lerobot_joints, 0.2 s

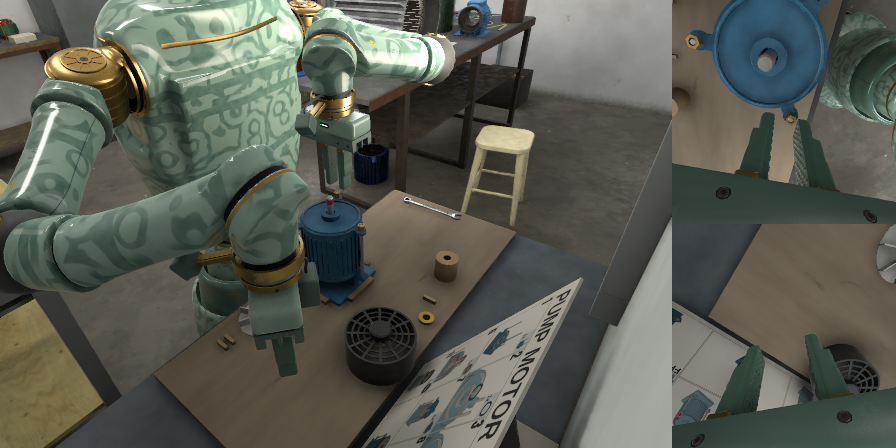R joints 75 45 -54 91 126 -139 41, 539 -302 153, -1 0 -100, -76 65 1, 39. L joints 92 10 -76 109 136 -133 -124, 380 -11 192, 0 1 -100, -100 3 0, 19. Torso joints 283. Base. Camera 802 -494 553, -54 60 -58, 77 64 -5
{"right_j1.pos": 75.5, "right_j2.pos": 45.4, "right_j3.pos": -53.7, "right_j4.pos": 90.5, "right_j5.pos": 126.1, "right_j6.pos": -138.6, "right_j7.pos": 40.8, "right_grip.pos": 35, "left_j1.pos": 92.1, "left_j2.pos": 9.9, "left_j3.pos": -75.5, "left_j4.pos": 109.4, "left_j5.pos": 136.3, "left_j6.pos": -133.2, "left_j7.pos": -124.2, "left_grip.pos": 17, "t1.pos": 283.3, "forward.pos": 0.0, "left.pos": 0.0, "turn_left.pos": 0.0}

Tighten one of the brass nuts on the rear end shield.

{"right_j1.pos": 75.5, "right_j2.pos": 45.4, "right_j3.pos": -53.7, "right_j4.pos": 90.5, "right_j5.pos": 126.1, "right_j6.pos": -138.6, "right_j7.pos": 40.7, "right_grip.pos": 35, "left_j1.pos": 97.7, "left_j2.pos": 8.4, "left_j3.pos": -77.9, "left_j4.pos": 102.9, "left_j5.pos": 136.9, "left_j6.pos": -128.3, "left_j7.pos": -112.7, "left_grip.pos": 17, "t1.pos": 283.3, "forward.pos": 0.0, "left.pos": -0.1, "turn_left.pos": 0.0}
